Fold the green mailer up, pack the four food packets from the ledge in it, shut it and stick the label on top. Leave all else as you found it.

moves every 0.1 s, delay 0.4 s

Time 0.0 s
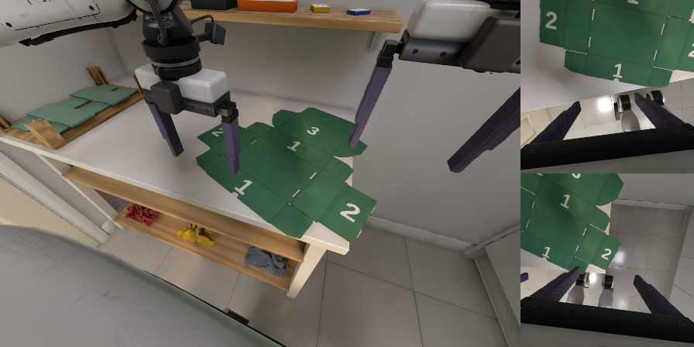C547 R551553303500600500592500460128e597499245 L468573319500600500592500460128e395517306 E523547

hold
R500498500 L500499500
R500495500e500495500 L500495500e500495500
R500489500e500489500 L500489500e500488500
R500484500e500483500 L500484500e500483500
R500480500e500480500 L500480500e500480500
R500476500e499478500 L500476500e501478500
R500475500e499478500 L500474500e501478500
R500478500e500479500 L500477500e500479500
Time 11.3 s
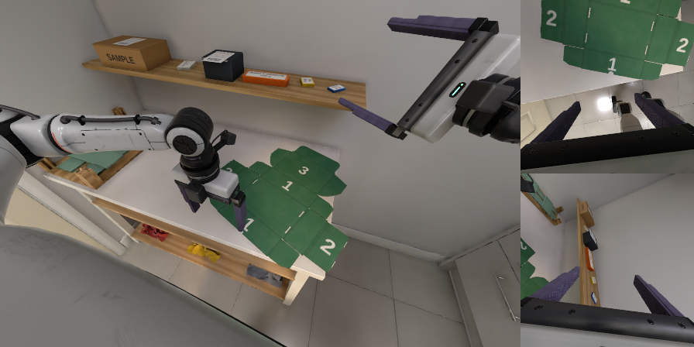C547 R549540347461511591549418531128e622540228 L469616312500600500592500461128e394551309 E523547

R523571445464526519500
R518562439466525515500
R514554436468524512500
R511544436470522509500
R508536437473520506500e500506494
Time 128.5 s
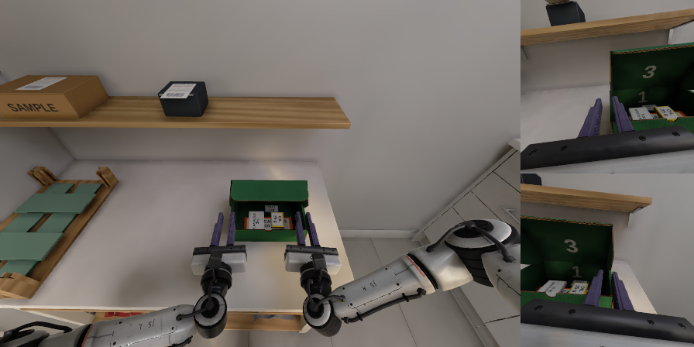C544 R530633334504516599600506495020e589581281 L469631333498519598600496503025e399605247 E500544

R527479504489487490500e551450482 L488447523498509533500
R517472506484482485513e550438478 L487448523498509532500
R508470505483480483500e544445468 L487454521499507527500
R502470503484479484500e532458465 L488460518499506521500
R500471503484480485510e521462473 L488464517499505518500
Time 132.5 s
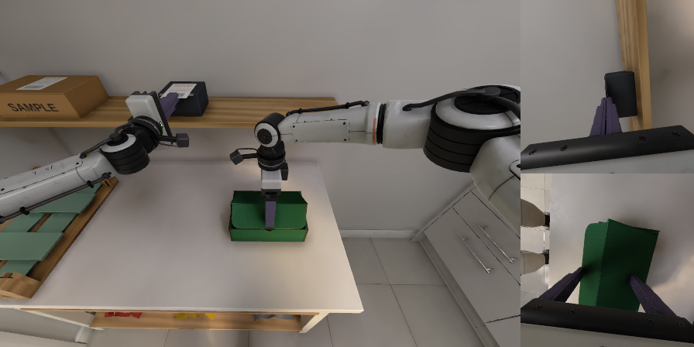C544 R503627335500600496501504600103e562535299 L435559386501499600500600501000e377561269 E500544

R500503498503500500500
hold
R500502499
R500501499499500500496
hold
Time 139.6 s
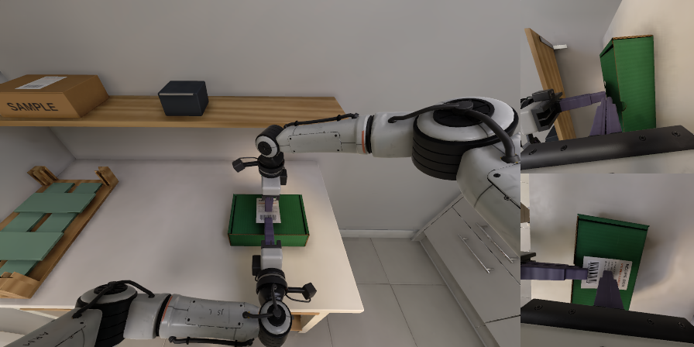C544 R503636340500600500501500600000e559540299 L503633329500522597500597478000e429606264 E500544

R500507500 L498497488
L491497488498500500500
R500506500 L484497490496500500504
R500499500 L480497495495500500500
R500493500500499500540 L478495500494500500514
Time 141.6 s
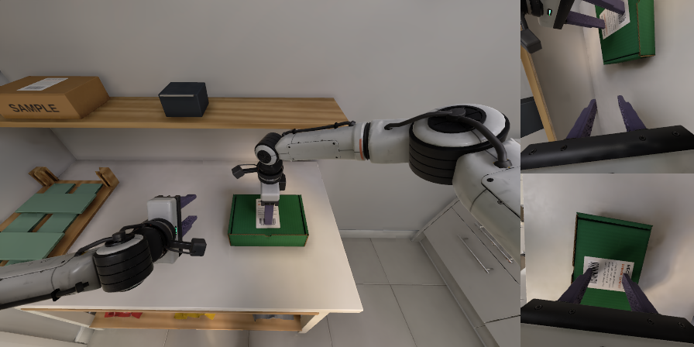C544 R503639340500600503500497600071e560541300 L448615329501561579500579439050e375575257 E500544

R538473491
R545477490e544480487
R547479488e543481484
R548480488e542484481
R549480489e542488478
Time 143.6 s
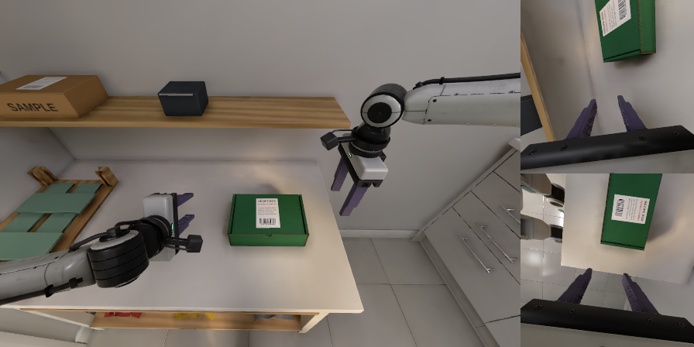C544 R551608328500600500500500600072e605520279 L447614329500561579500579439050e374574256 E500544

hold
hold
hold
hold
hold
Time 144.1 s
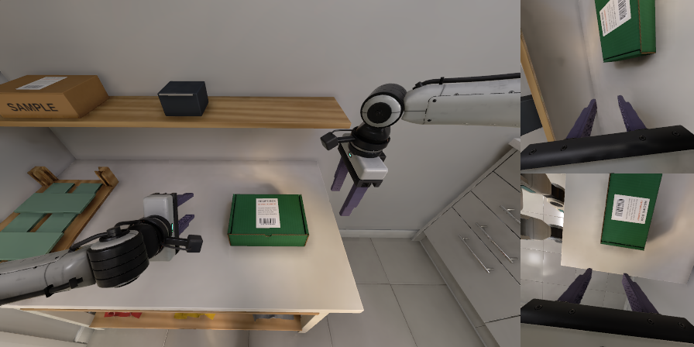C544 R551608328500600500500500600072e604520279 L447614329500561579500579439050e374574256 E500544

done
